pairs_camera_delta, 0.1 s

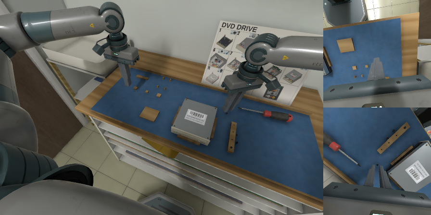R 280 1 597, -1 64 77, -97 19 -17, 16. L -151 -112 636, 1 64 77, -92 -30 26, 0. Camera 511, 0 -64 -77

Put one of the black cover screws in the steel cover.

R: position x=+1 y=-4 z=-6 rotation rx=-0.1 ry=-0.6 rz=-0.8 | L: position x=+0 y=+0 z=+0 grip=+1
